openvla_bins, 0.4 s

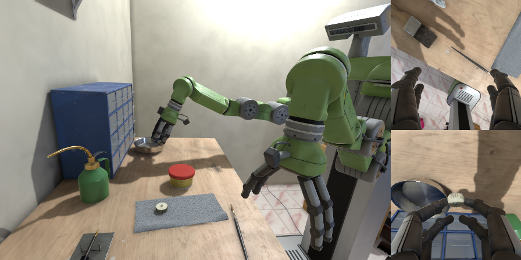R -163 39 843, -47 87 15, 24 29 -93, 27, tips 18 -21 146, 18 22 146, -18 13 144, -18 -12 144. L 166 156 379, -13 96 24, -56 -27 78, 126, tips 18 74 147, 18 -74 147, -18 -74 147, -18 74 147. Camera 376, 5 -96 -29

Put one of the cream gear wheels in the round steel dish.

103 113 177 127 142 131 25 128 128 128 128 128 128 128 128 128 128 128 128 128 128 128 128 128 128 255 128 128 128 128 128 128 128 128 128 128 128 128
